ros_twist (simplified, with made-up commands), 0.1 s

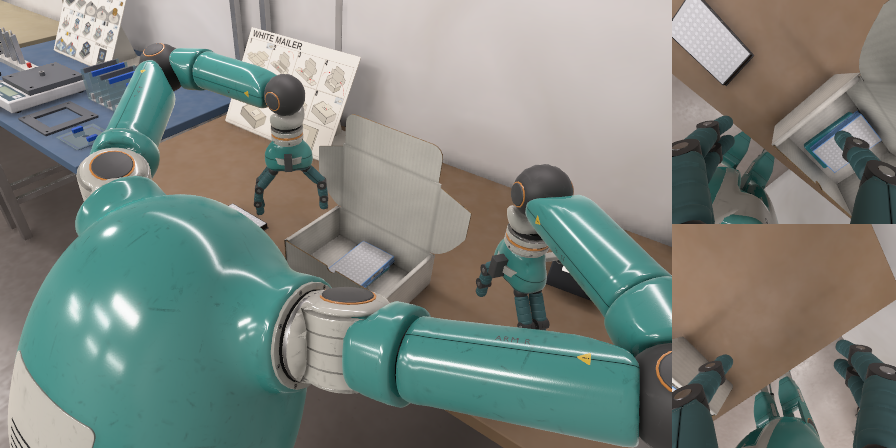R 349 -336 988, 0 0 -100, -57 -82 0, 113, tips 0 -66 146, 12 64 147, -12 64 147. L 366 130 986, 1 -1 -100, 68 -74 1, 112, tips 0 65 145, 12 -63 147, -12 -63 147. Base. Camera -238 -465 1577, 62 49 -60, 63 -78 1

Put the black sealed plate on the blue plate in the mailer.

right_twist: {linear: {x: 0.000, y: 0.000, z: 0.000}, angular: {x: 0.00, y: 0.00, z: 0.00}}
right_gripper: {position: 0.113}
right_thumb: {thumb_x: 0.000, thumb_y: 0.000, thumb_z: 0.000}
right_index: {index_x: 0.000, index_y: 0.000, index_z: 0.000}
right_middle: {middle_x: 0.000, middle_y: 0.000, middle_z: 0.000}
left_twist: {linear: {x: -0.014, y: 0.131, z: 0.000}, angular: {x: 0.02, y: 0.01, z: 0.68}}
left_gripper: {position: 0.112}
left_thumb: {thumb_x: 0.000, thumb_y: 0.000, thumb_z: 0.000}
left_index: {index_x: 0.000, index_y: 0.000, index_z: 0.000}
left_middle: {middle_x: 0.000, middle_y: 0.000, middle_z: 0.000}
cmd_vel: {linear: {x: 0.000, y: 0.000}, angular: {z: 0.00}}
